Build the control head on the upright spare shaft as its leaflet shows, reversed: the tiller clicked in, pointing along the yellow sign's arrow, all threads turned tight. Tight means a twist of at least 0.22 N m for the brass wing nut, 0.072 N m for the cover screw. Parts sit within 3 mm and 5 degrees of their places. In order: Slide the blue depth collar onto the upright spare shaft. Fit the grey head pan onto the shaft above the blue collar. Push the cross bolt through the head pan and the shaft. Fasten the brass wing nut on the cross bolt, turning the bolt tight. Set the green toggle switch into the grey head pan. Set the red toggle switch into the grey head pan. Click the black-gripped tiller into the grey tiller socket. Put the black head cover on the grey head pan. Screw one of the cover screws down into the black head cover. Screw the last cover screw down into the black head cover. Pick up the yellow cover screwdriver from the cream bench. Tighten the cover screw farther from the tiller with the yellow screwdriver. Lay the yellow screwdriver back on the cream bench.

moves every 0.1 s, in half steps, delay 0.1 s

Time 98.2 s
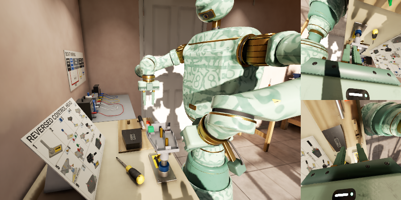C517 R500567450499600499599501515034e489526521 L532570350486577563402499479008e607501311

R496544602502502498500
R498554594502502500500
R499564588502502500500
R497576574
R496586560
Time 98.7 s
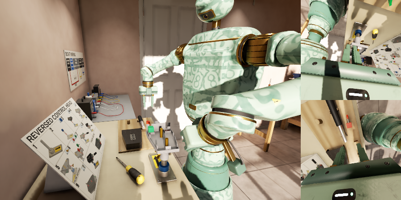C517 R499580477500600500599500514037e504528548 L532570350486577563402499479008e607501311

R498590540
R501586522
R501568510
R502544504
R500520500
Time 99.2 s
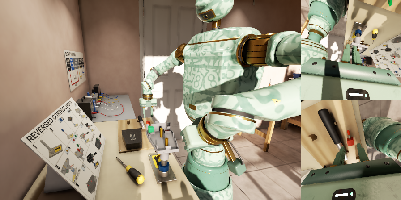C517 R499602486500600501599499514037e514532555 L532570350486577562402499479008e607501311

R500506500
R500500500
hold
R500502500
R500516500
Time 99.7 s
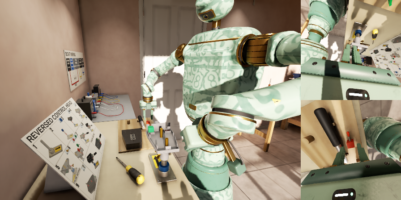C517 R499605486500600501599500514037e514533554 L532570350486577562402499479008e607501311

R500532500502500502500
R500536498
R500528500
R502516500
hold
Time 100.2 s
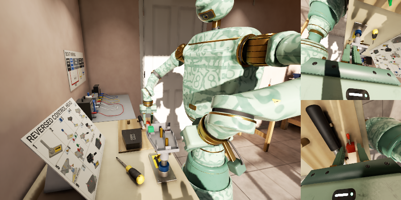C517 R499613486499600502599500514037e515537553 L532570350486577562402499479008e607501311

hold
R500498500500500500463
hold
hold
hold
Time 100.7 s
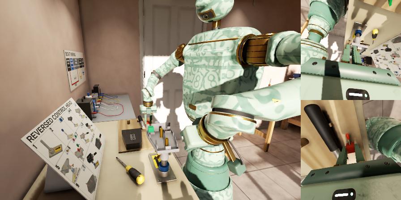C517 R499613486499600502599501514023e515537552 L532570350486577562402499479008e607501311

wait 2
R500472500
R500444500
R502418498
R502402494
R503396484500500498500
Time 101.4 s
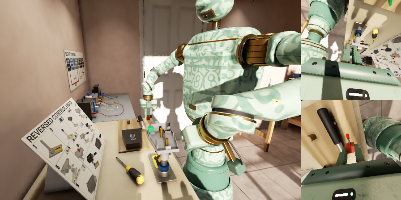C517 R499599486499600501599501514023e513533554 L532570350486577563402499479008e607501311

R508394474
R510398463
R513404449500498500500
R518414431
R521426419500498498500
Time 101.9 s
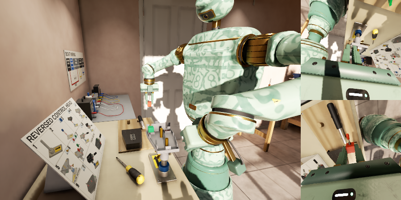C517 R501573476499600501599501514023e503525549 L532570350486577562402499479008e607501311

R524440409500498498500e433486392
R524454401
R526470397500498500500
R529480394
R529488392498498500500e479496381
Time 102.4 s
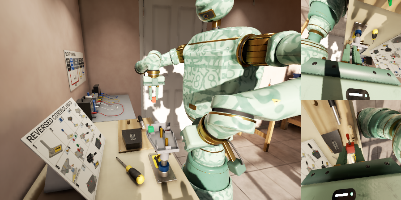C517 R507560450499600502599501516023e486520519 L532570350486577562402499479008e607501311

R529492392e493504385
R529498392e505506386
R529500392498498500500e515506391
R529506392e524510395
R527512393e532514402
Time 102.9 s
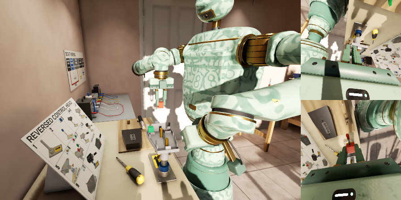C517 R515559421499600502598501517023e485519486 L532570350486577562402499479008e607501311

R526522401496500500500e539524414
R521532417e542534432
R513538449
R505538480
R500524498
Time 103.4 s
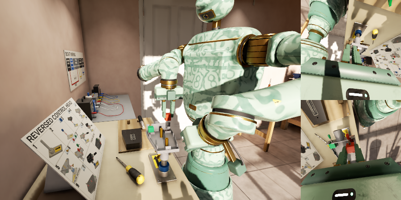C517 R520567400499600501598501517023e495524465 L532570350486577563402499479008e607501311

R500510502
hold
R500500500
hold
hold
hold
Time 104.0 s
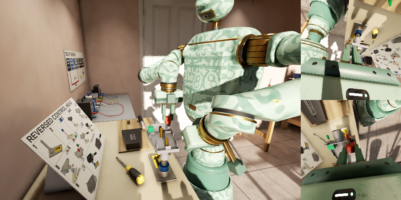C517 R520569400499600500598501517023e496527466 L532570350486577563402499479008e607501311

R500510502496500500500
R498522502494500500500
R498528502
R500528502
R502526502
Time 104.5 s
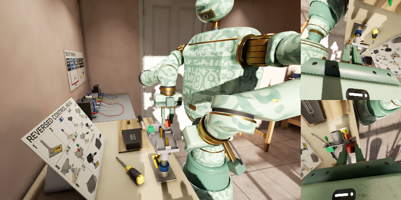C517 R520574400499600498598501518023e497531468 L532570350486577562402499479008e607501311

R502524502e514526507
R500522502
R500520500
R500512500
hold
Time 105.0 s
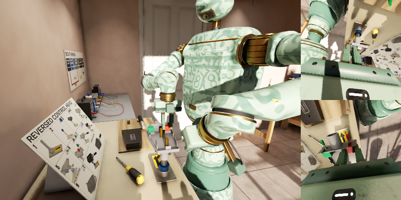C517 R520580401499600498598501518023e500537469 L532570350486577562402499479008e607501311

hold
R500502500500500500510
R500502500500500500508
R502500500
hold
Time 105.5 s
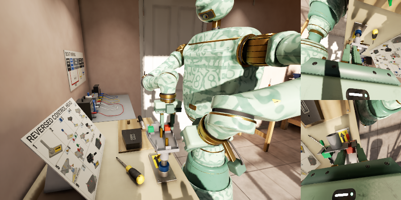C517 R520580400499600498598501518031e500537469 L532570350486577563402499479008e607501311

R502484500
R500460500
R498442508
R493436520
R485442541
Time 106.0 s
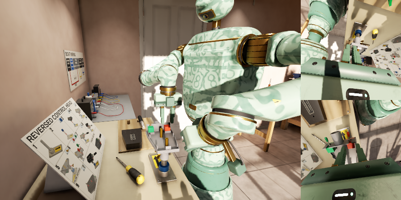C517 R520571401499600498598501518031e497532469 L532570350486577563402499479008e607501311

R476456569e462472560
R466472590e465486584
R464486600e468492598
R464496602502498498504e478496603
R464504602e487502607
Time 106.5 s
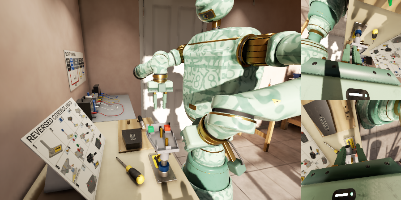C517 R512562422499600497598501518031e487524486 L532570350486577563402499479008e607501311

R464508604502498500503e499506610
R462512604e509508611
R462514602504498500503e517508611
R464518602e527508608
R464522602504498500503e537508610
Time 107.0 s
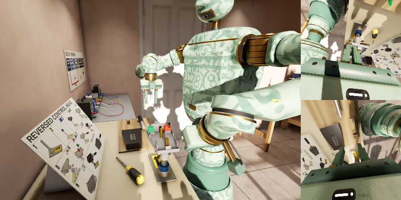C517 R502565449500600498598500520040e488526515 L532570350486577563402499479008e607501311

R464528600
R464532598
R466538596502498502500
R466546592
R469556584
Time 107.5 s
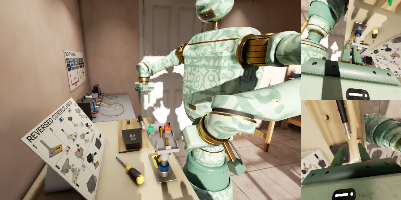C517 R493573475500600500598500521043e500527544 L532570350486577563402499479008e607501311

R473568577502500500500
R476578565
R481584549
R490588529e528530506
R495576514
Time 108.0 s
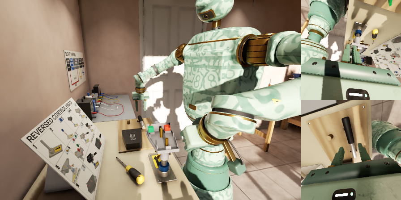C517 R486594493500600501598499521043e513527557 L532570350486577562402499479008e607501311

R500554504
R502532500
hold
hold
hold
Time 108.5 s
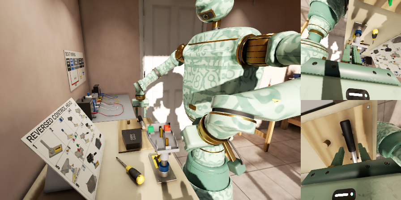C517 R486604494500600501598500521043e516533557 L532570350486577562402499479008e607501311

hold
R500516498502498500500
R498532498
R500538500
R500536500
R502534500
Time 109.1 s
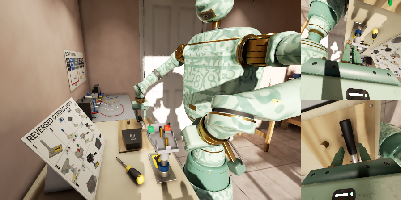C517 R486610494500600502597499522043e517536555 L532570350486577562402499479008e607501311

R502526500
R502514500
R500504500
hold
R500498502500500500460
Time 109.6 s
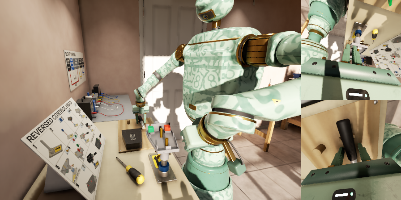C517 R486615493500600502597500522043e518539553 L532570350486577562402499479008e607501311

R500498500500500500460
R500500500500500500461
hold
hold
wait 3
R500472500
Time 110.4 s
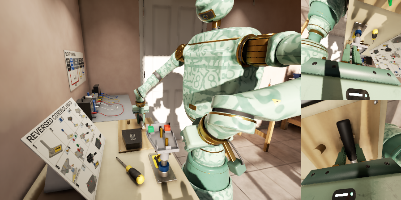C517 R486615494500600502597499522028e518539553 L532570350486577562402499479008e607501311

R500444500
R502418496
R505404488
R512400475500502500500
R519404457
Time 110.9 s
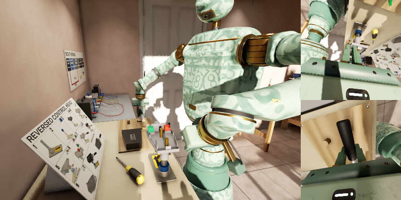C517 R486599492500600502597500522028e515532556 L532570350486577562402499479008e607501311

R528424436498502498500
R535450416498502498500
R538476402500504500500
R540492396e456544405
R541500394498502500500e464542400
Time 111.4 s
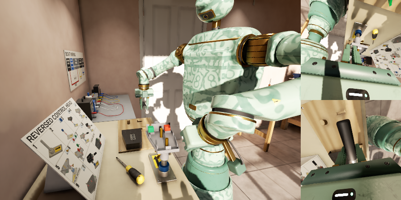C517 R494583474499600501598500519028e504533545 L532570350486577562402499479008e607501311

R538502396e468532396
R532502402e472522398
R528500408e480516405
R520498429e488510427
R513498455e493506451
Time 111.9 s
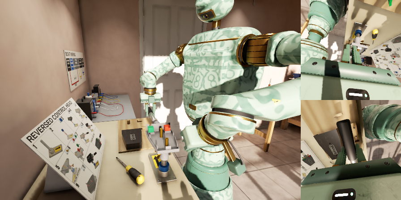C517 R503584447499600501598501518028e496541517 L532570350486577562402499479008e607501311

R505498480e497504478
hold
hold
R500500502500502500500
R500500500
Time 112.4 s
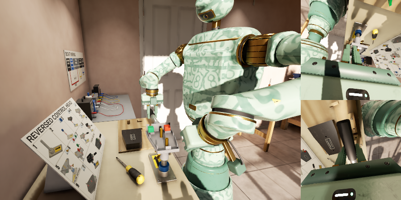C517 R504583441499600500598501518028e495542511 L532570350486577562402499479008e607501311

hold
hold
hold
R500500494500498498500
R501500486502498498500
R501500482
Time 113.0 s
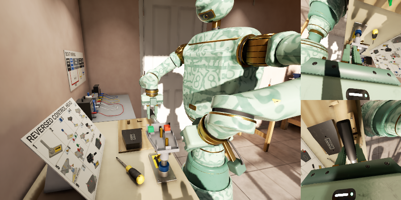C517 R504584440500600501598500518028e495542510 L532570350486577562402499479008e607501311

R503498482
R505498480
R505498476
R506498474
R505498476
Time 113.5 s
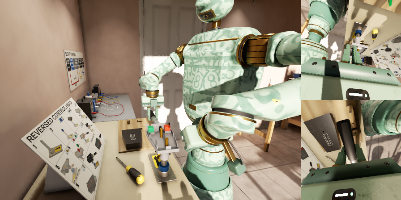C517 R505584434500600502598500518028e494542504 L532570350486577562402499479008e607501311

R503498486
hold
hold
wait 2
R503500490
R503500482
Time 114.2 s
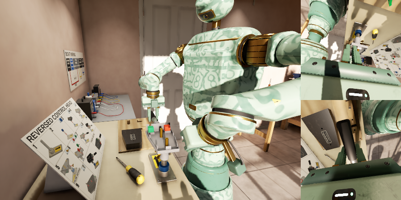C517 R506584432500600501598500518028e494541501 L532570350486577562402499479008e607501311

R503498480
R505500476
R505500476498500500500
R507500480
R507502488e510512501
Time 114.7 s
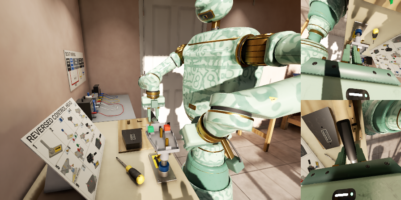C517 R505583430499600503598500519028e494541497 L532569351486577562402499479008e607501311

R504502494
R504502494
R504500494
hold
hold
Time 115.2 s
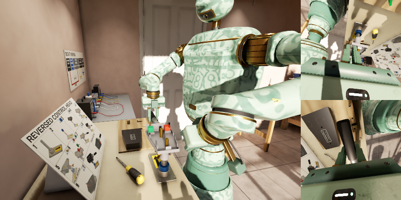C517 R506583430499600502598500518028e494541498 L532570350486577562402499479008e607501311

R498500494498496500500
R494500498498494500500
R492500500498494500500
R492500504498494500500
hold
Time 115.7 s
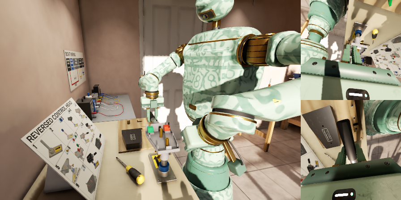C517 R504584430499600502598500521028e495542499 L532570350486577563402499479008e607501311

R498498504
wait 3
R500498504500498500517
hold
hold
R500500502498500500500
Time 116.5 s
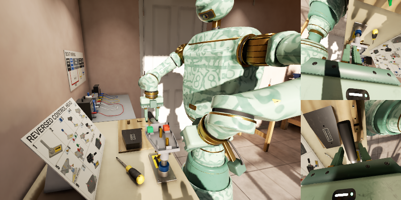C517 R503584430499600502597500523045e495542500 L532570350486577562402499479008e607501311

R500486500
R500460500
R494442502
R484434503e472450496
R459442508e478460505
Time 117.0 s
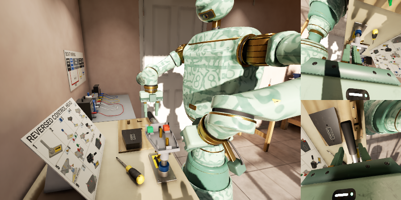C517 R502575431499600501597501523045e491536499 L532570350486577563402499479008e607501311

R427460512
R407480514492500498505
R397494512482500497500
R395510512474500494517e528548532
R395522510468502494500e537558522
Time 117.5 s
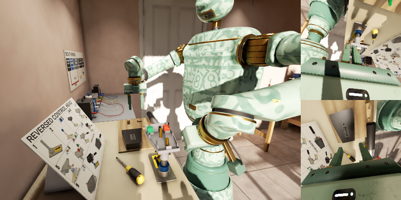C517 R481567433502600493597500523064e489532505 L532570350486577562402499479008e607501311

R403538506466502496517e539560512
R416558501466500496500
R440578494470500496517
R473594490476502499500
R507600486484502499507
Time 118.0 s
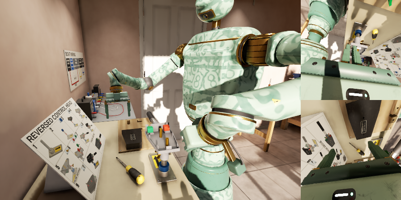C517 R459582433509593465597499523101e498546507 L532570350486577562402499479008e607501311

R539596484
R561582484498500502500
R577564487
R573542490e549536513
R557524493
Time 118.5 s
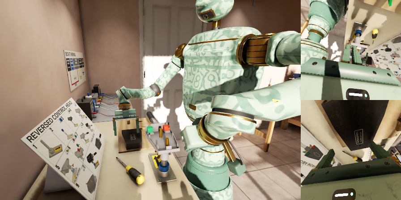C517 R473604430509591461597500523108e511558507 L532570350486577563402499479008e607501311

R534510496
hold
hold
R500500500
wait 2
R502514496
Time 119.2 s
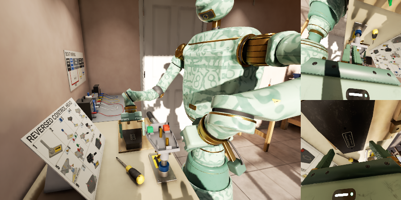C517 R479606429509591460597500523108e516562509 L532570350486577562402499479008e607501311

R503528490
R503532490
R502524492
R502514496
hold
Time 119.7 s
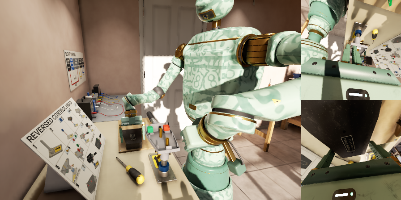C517 R479612427509591461597500523108e517563506 L532570350486577562402499479008e607501311

hold
R500498500498500500483
hold
hold
hold
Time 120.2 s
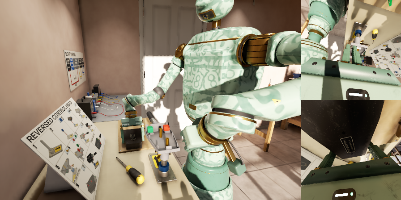C517 R479612427509591460597500523096e518563506 L532570350486577562402499479008e607501311

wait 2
R496468500
R492436498
R490412495
R493402492502500500500e464476496
R497398486e461472490
